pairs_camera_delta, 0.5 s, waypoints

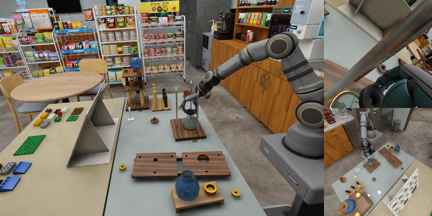R 151 17 1030, 5 89 46, -95 -10 31, 41, tips 14 9 105, 18 63 106, 4 63 105. Base. Camera 615, -5 -89 -46

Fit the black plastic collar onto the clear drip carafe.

position x=+1 y=+8 z=+4 grip=-15 thumb thumb_x=+0 thumb_y=+6 thumb_z=-1 index index_x=+0 index_y=-4 index_z=-1 middle middle_x=+0 middle_y=-2 middle_z=-1 | base forward=+0 left=+0 turn_left=+0.0
